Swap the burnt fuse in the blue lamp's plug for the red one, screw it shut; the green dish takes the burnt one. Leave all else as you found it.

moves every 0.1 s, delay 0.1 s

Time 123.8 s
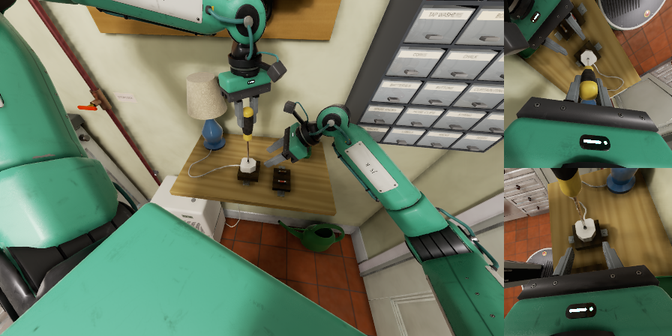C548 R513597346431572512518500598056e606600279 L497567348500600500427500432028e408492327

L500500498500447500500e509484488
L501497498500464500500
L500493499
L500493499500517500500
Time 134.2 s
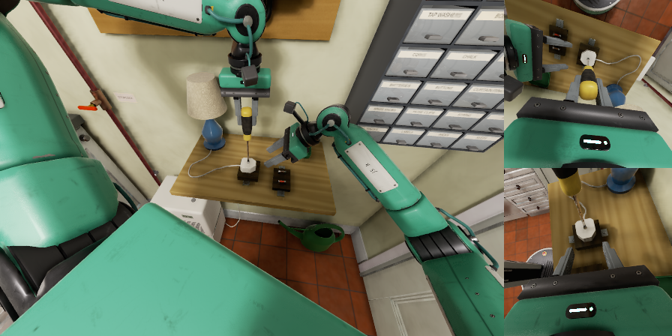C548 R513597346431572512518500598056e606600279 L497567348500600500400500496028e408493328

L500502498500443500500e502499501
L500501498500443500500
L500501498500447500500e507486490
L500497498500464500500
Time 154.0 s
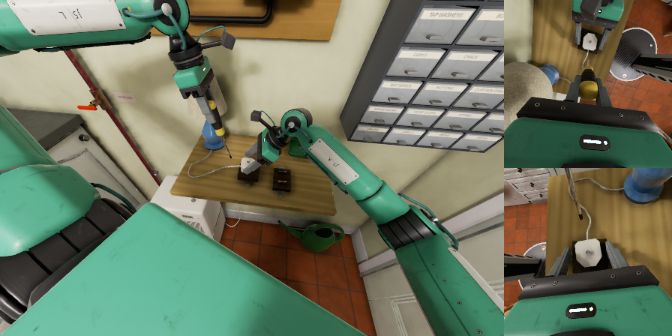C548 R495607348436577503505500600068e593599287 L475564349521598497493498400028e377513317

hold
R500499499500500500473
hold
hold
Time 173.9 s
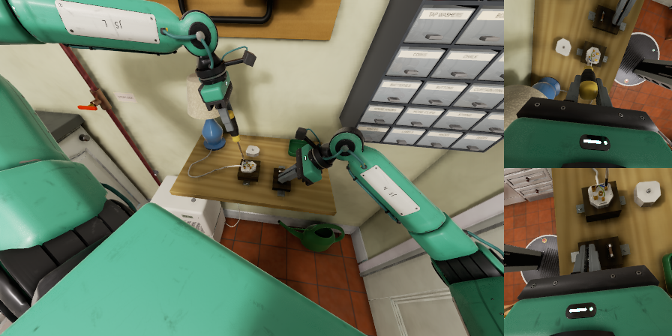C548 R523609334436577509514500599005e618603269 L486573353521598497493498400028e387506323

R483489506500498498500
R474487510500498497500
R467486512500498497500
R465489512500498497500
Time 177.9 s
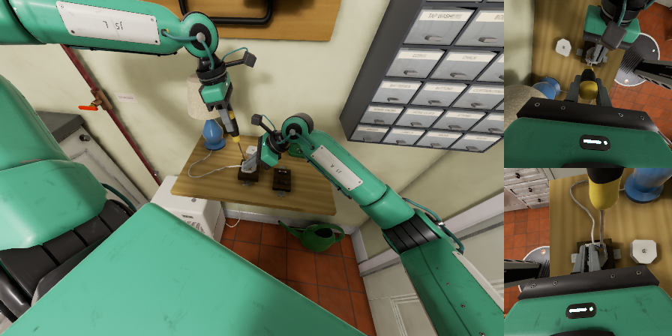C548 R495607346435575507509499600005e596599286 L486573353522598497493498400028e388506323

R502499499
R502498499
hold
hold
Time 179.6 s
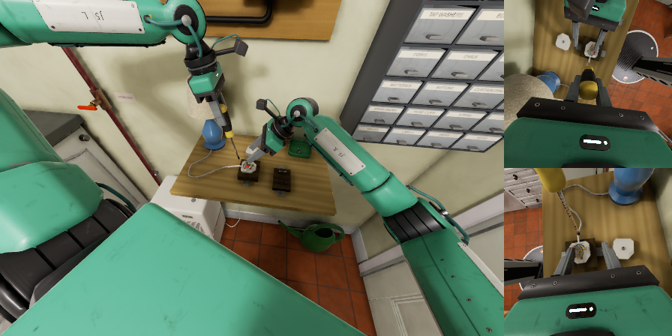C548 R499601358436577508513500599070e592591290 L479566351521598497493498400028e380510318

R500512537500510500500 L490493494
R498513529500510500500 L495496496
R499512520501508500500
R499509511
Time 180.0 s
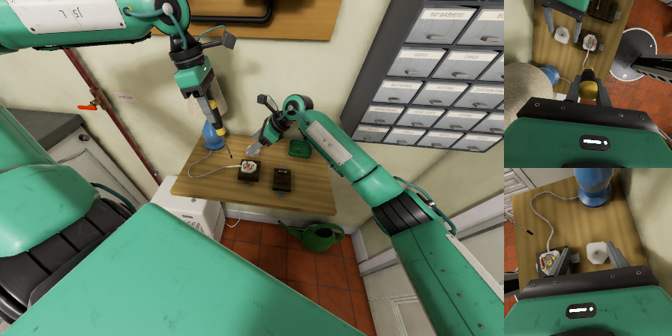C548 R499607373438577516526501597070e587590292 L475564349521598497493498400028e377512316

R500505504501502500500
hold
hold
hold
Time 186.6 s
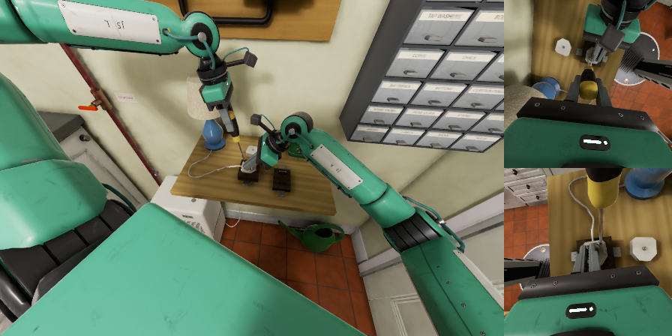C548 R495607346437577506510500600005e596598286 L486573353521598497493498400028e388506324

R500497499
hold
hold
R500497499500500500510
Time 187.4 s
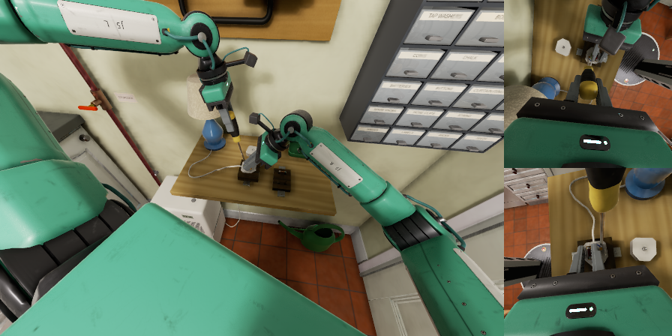C548 R495606345438578506510500599014e595598286 L486573353521598497493498400028e388506323

R504492503 L498496498
R506488507501500500540 L496490497
R508487515501500500540 L491485495
R510490525500501501540 L486483494
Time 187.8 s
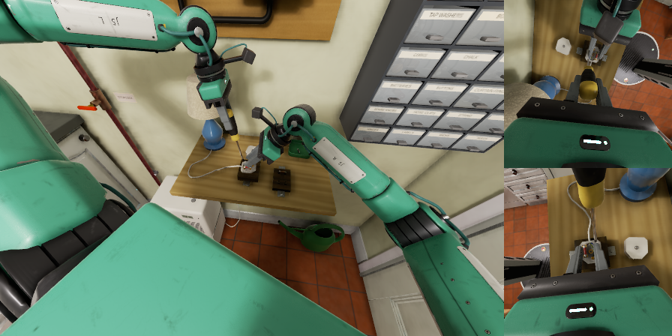C548 R497602349438578506510500599044e595594288 L484570352521598497493498400028e386506321

R508497534500503501526 L482485493e483513492
R505503540500506500500 L482487492e483516493
R501509540501509500500 L485491493e487512494
R499512536501510501500 L490494495
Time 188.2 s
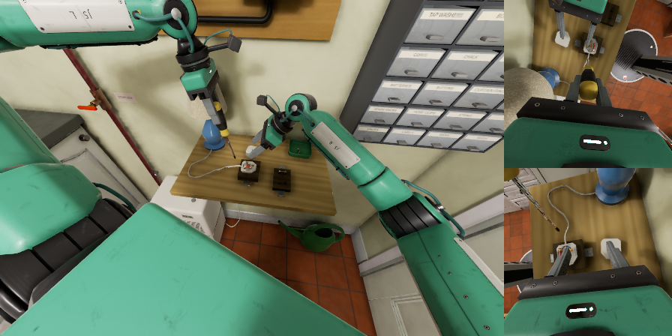C548 R500602364438578510516501599070e592591290 L477565350521598497493498400028e380511318

R499513528501509501500 L496496496
R499511518501507501500
R500508509
R500505503500502500500
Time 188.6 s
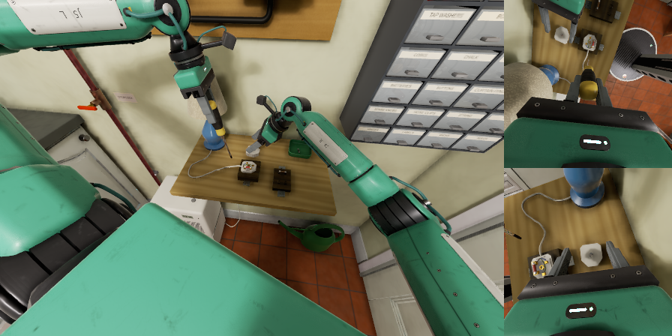C548 R499608375438577517527500596070e586591292 L475564349521598497493498400028e377512317

hold
R500500498
hold
hold
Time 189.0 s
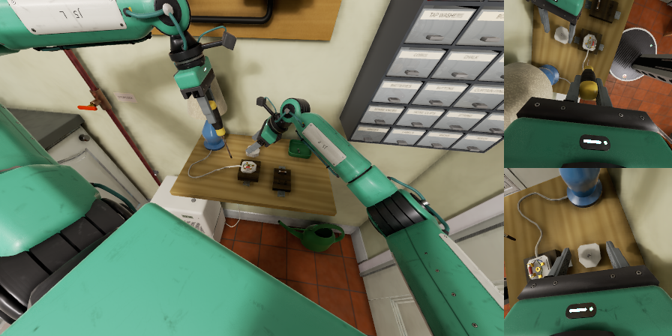C548 R499609375438577518528500596070e586591292 L475564349521598497493498400028e377512317

hold
R500501499
R500504499
R500508498
R500511498
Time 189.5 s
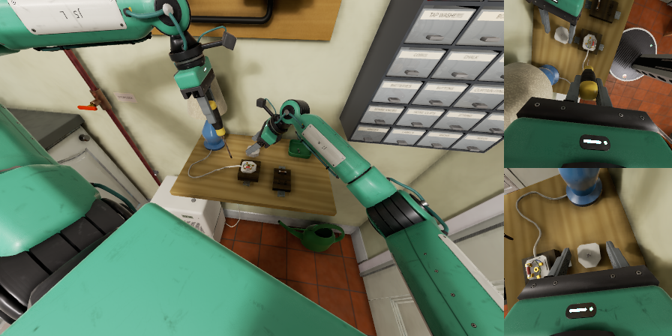C548 R499611375438577518528500596070e586592292 L475564349521598497493498400028e378512317

R500512498
R500510498
R501507498
R501504499
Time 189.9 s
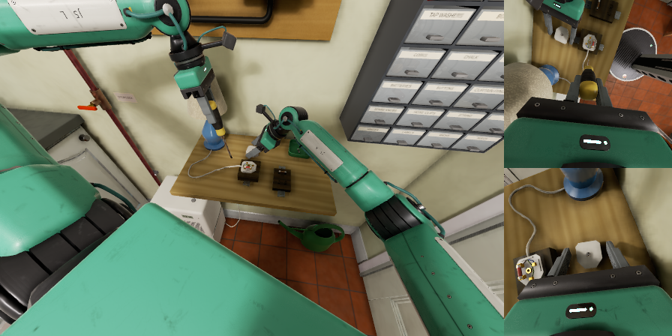C548 R499616375438577518528500596070e586594291 L475564349521598497493498400028e378512317

hold
hold
R500499498501500500472
hold
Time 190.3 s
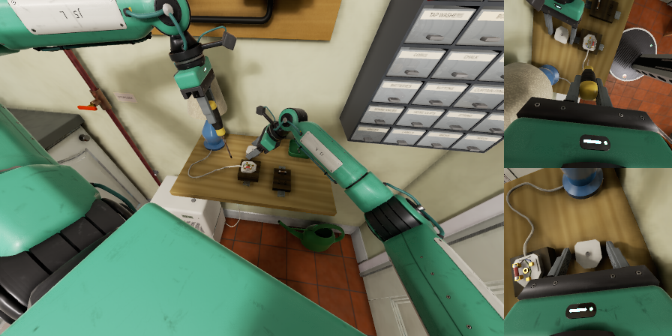C548 R499617375438577518528500596066e586595291 L475564349521598497493498400028e378512317

hold
hold
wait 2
R501495499500500500490
R500491498
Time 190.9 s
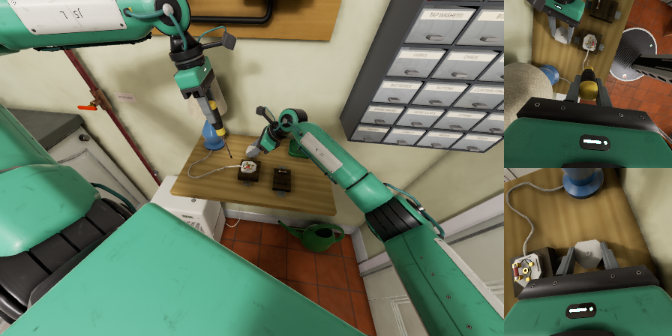C548 R499617375438577518528500596048e586595291 L475564349521598497493498400028e378512317

R499484495
R498477492
R498473486500499500500e502494502
R496474479500497500500
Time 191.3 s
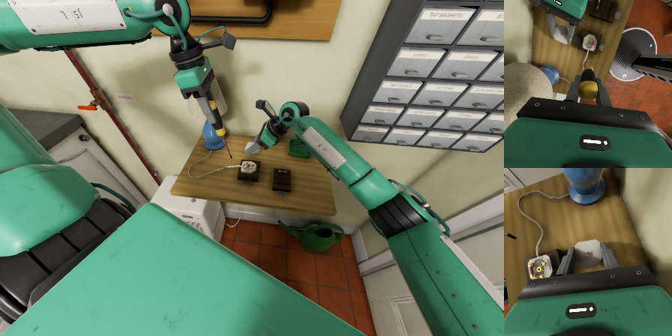C548 R498607372438577518528500596048e587592292 L475564349521598497493498400028e377512317

R493481472500495500500
R491487467500493500500
R491494465499492500500
R492499466499491500500
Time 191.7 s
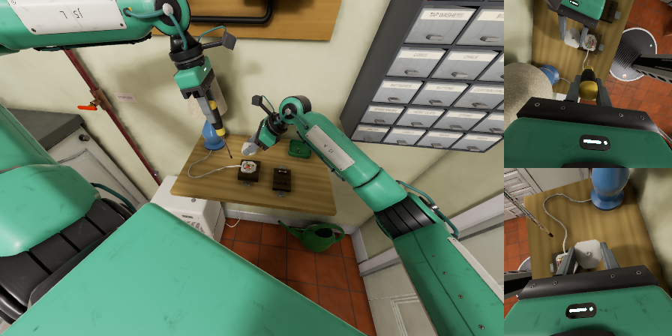C548 R495602359437577512519500598048e590592290 L475564349521598497493498400028e377512317

R493502472500493500500
R495502479500495500500
R498502487
R500502493
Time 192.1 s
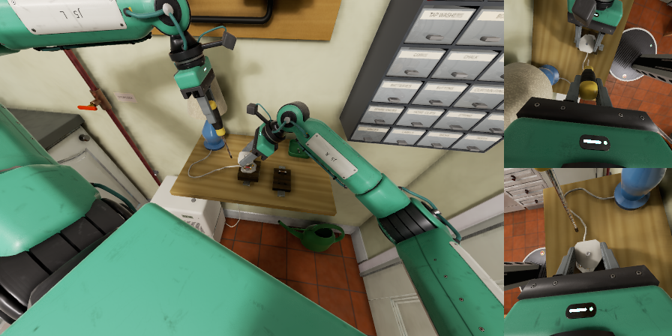C548 R492603350437577507511500599048e592594289 L475564349521598497493498400028e378512317

R501502496
hold
hold
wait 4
R502500498
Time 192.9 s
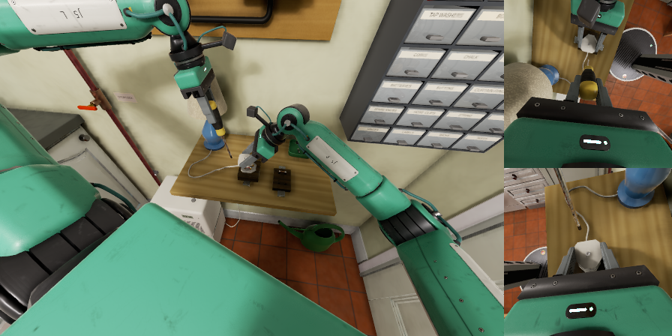C548 R493604349437577507511500599048e593595288 L475564349521598497493498400028e377512317

R503502497
R505503496
R505503496500499500500
R504503497
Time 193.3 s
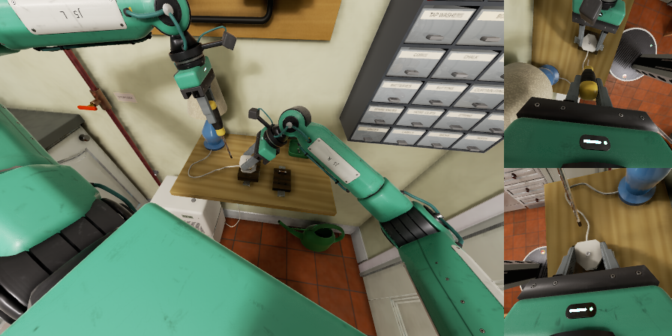C548 R494605349436577507511500599048e594596287 L475564349521598497493498400028e377512317

R503504498
R501504498
R501503499
R500502499
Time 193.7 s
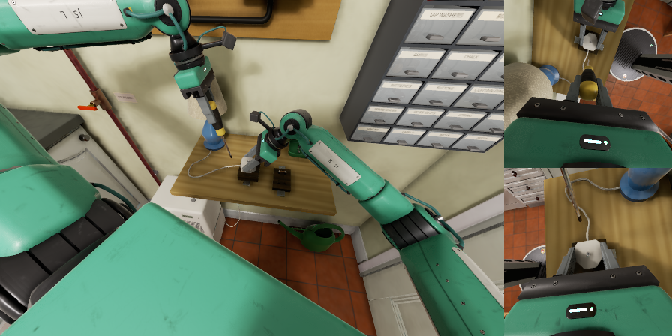C548 R495607348437577506510500599048e595597287 L475564349521598497493498400028e377512317

R500501499
hold
hold
R500500498500500500515
hold
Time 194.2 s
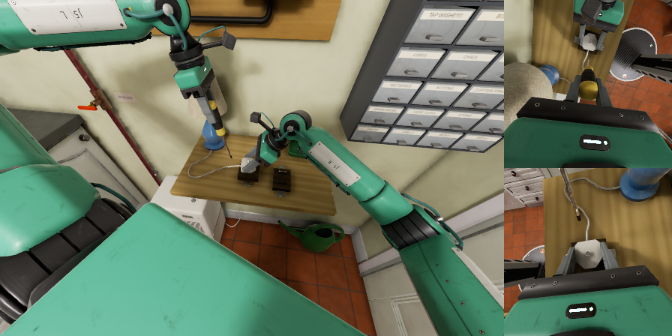C548 R495608348436577507510500599050e595598286 L475564349521598497493498400028e377512317

hold
R501499499
R501497499
R503495499
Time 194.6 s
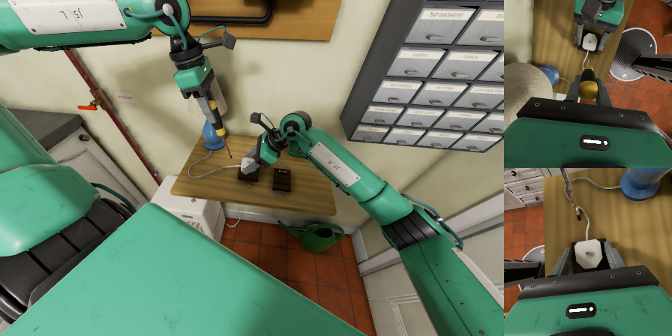C548 R495608348436577507510500599063e595597286 L475564349521598497493498400028e377512317

R506491498 L502498498
R511486497500501501500 L506498498501500501500
R518483496500502502500 L512497498501500503500
R526483495501503503500e517502491 L520496497501500506500
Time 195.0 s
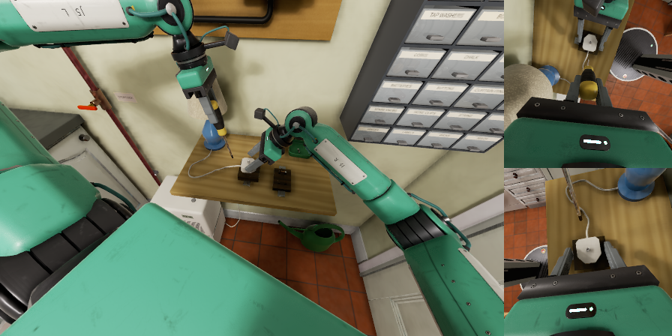C548 R500603348435576507512500599063e599596285 L478564349518598497493499400028e381508317

R529485495501503503500 L527495497501500507500
R528489495501503504500 L532495496501500508500
R522493496500503503500 L532495496501500508500
R514495496500502502500 L528496496502500507500e544474508
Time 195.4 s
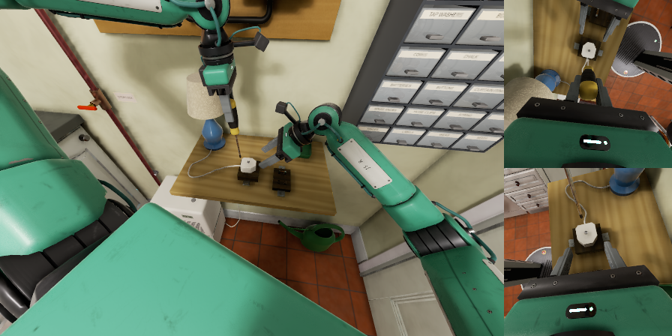C548 R511598346432573512517500599063e606598280 L490562348506600499494499400028e399492320

R507497497 L521498497501500505500e532484508
L513500498501500503500e522492506
L506500498
L502500498
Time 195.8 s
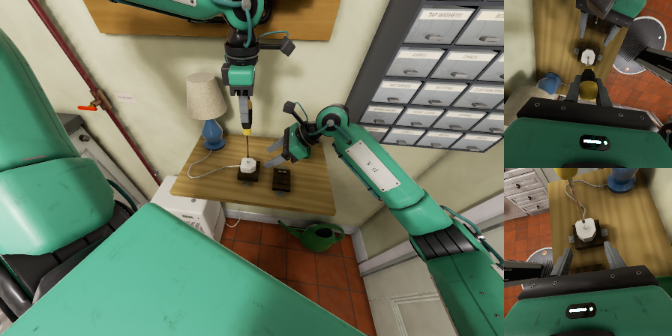C548 R512598346432572512517500598063e608598279 L496562348500600500493500400028e408487322

L501499498500500500500
hold
hold
L500499499
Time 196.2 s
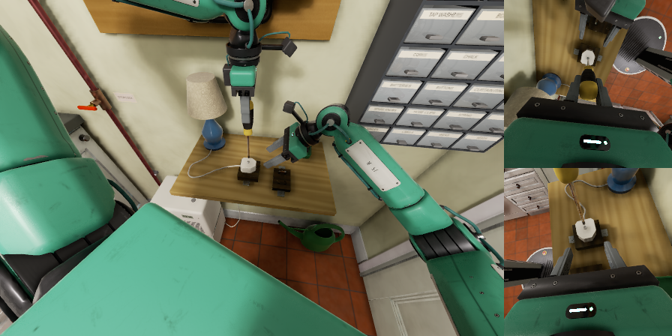C548 R512597346432572512517500598063e608598279 L497563348500600500493500400028e409487322

hold
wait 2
L500502499500508501500
L500506499500517501500
L500506499500526500500
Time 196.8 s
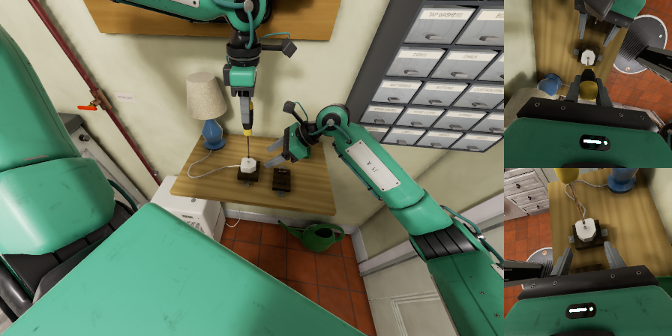C548 R512597346432572512517500598063e608598279 L497564348500600500485500401028e409488324

L500503499500532500500e496515514
L500500498500529500500
L501500498500521500500
L501499498501511500500
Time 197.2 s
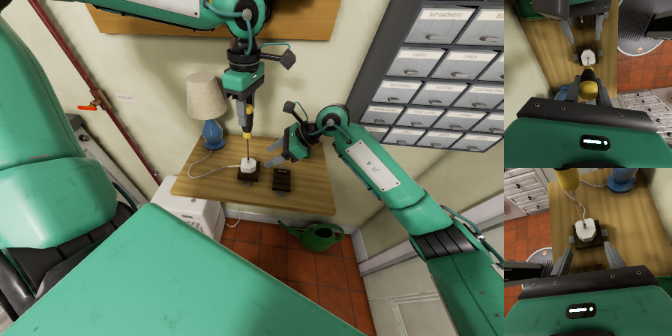C548 R512598346432572512517500598063e608598279 L497565348500600500446500416028e407493327

hold
L500498498500500500500
hold
L500499499500500500500
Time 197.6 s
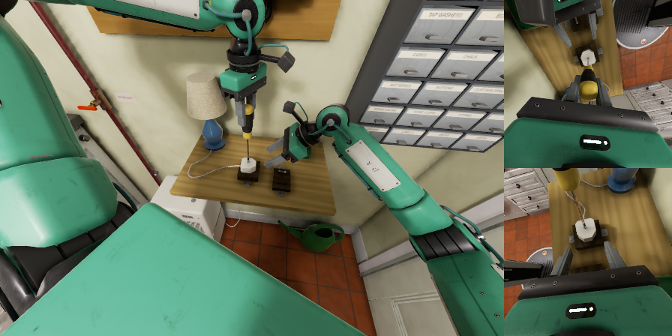C548 R512597346432572512517500598063e608598279 L496565348500600500441500419028e407493328

hold
hold
L501502499500508500500
L501505499500518500500
L501504499500533500500e499514512
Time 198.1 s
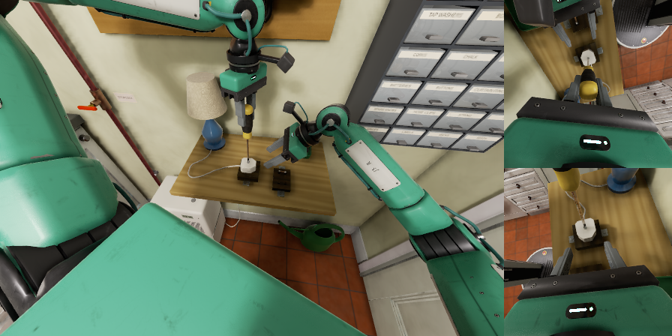C548 R512597346432572512517500598063e608598279 L497566348500600500434500425028e407495329

L501502499501545500500e498517514
L501502499500550500500
L501501499500551500500e499517513
L501502498500552500500
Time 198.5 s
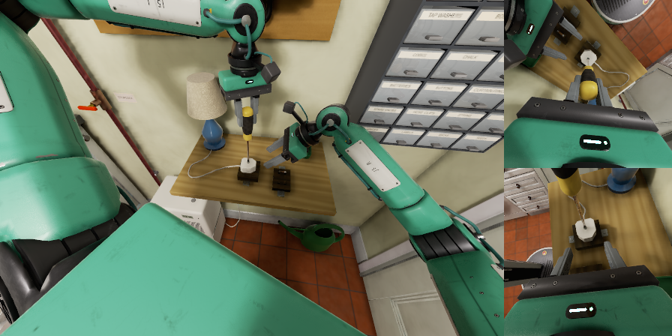C548 R512598346432572512517500598063e608598279 L497567348500600500404500472028e406500333

L501502498500552500500e500516512
L501502498500552500500
L501502498500552500500e501515510
L501502498500552500500
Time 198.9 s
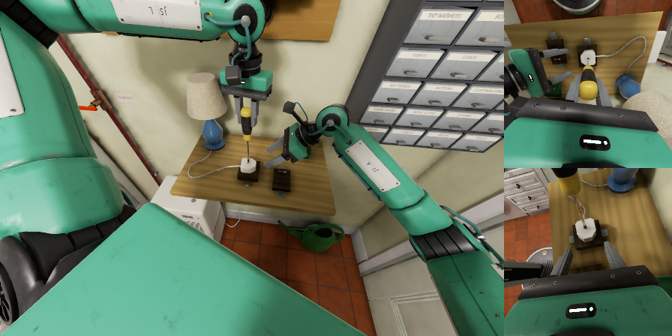C548 R512598346432572512517500598063e608598279 L497567348500600500417500556028e405507338

L501503498500551500500e501514509
L500503498500552500500
L500503498500552500500e501514509
L500503498500552500500
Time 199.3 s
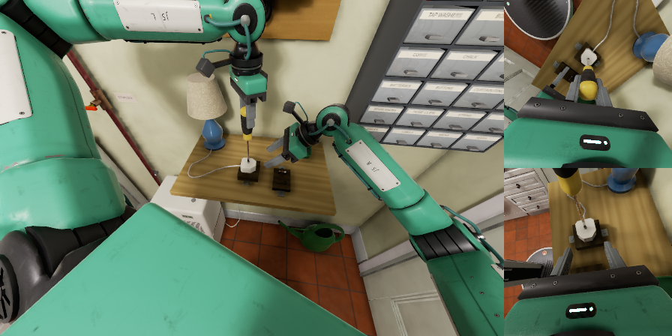C548 R512597346432572512517500598063e608598279 L497567348500600500480500598028e405512341

L500503498500552500500e501514508
L500503498500552500500
L500503498500552500500e501502501
L500503498500552501500
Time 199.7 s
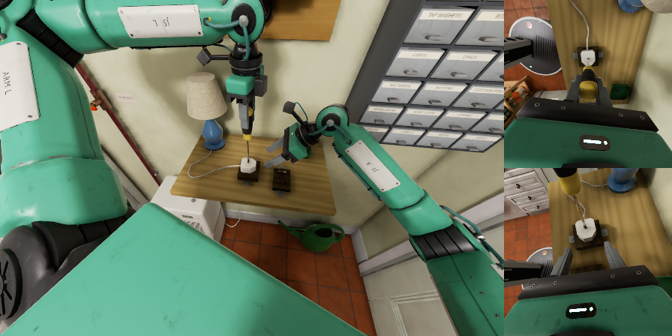C548 R512598346432572512517500598063e608598279 L497567348500600500546500589028e405516343

L500503498501551501500e501500501
L499503498500551500500
L499503499500552500500
L499503499500552500500e501501501
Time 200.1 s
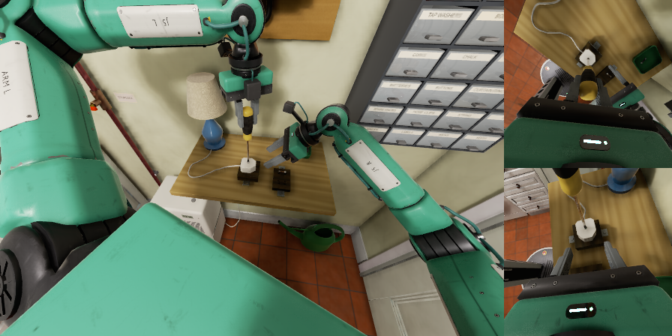C548 R512597346432572512517500598063e608598279 L497567347500600500598500521028e404516343

L500503499500552501500
L500503499501552501500
L500503499501552500500e501498499
L499503500500552500500
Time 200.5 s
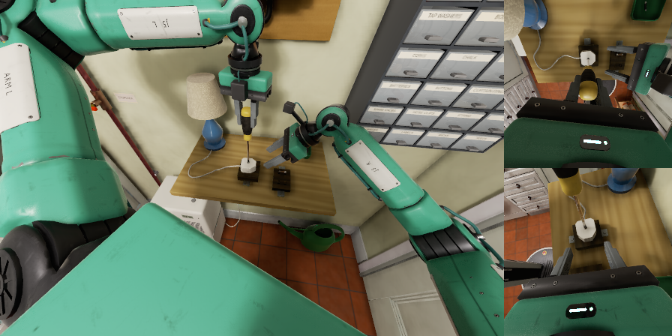C548 R512598346432572512517500598063e608598279 L497567348500600500589500455028e404516343

L500503500500548500500
L500503499500530500500
L501503499
hold
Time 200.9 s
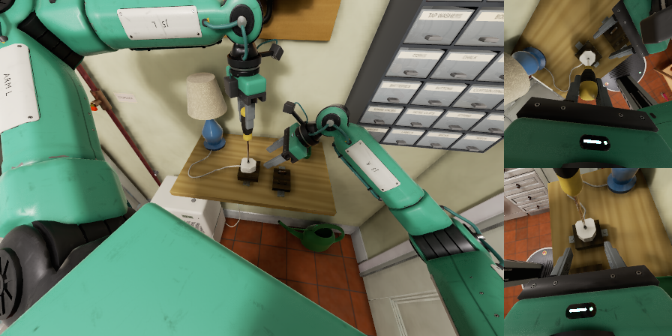C548 R513598346432572512517500598063e608598279 L497567348500600500544500410028e404516343

L501503499500500500500
L500502499
L500498499500497500500
L500495498500491500500
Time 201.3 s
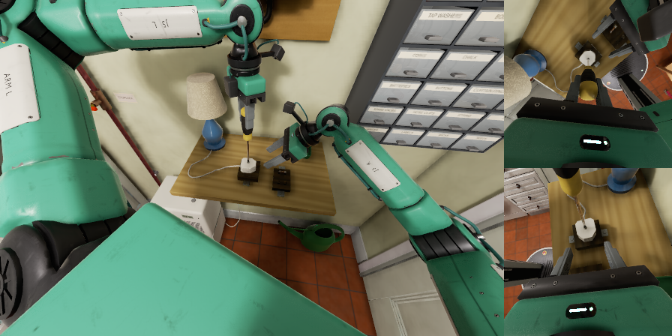C548 R512598346432572512517500598063e608598279 L497567348500600500543500410028e404516343

L501494498500472500500
L501495497500454500500e502491496
L501497497500447500500e502491496
L501499498500445500500
